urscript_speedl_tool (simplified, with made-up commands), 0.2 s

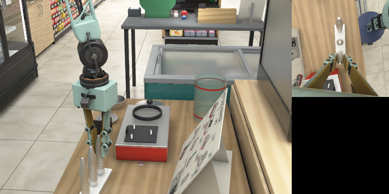R -161 659 1037, 0 100 -1, -91 1 42, 26. Camera 774, 0 41 91, 100 1 0

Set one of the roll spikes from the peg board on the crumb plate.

speedl(in_tool([-0.009, -0.003, -0.125, 0.00, 0.00, -0.13]), a=5)
rq_move(255)
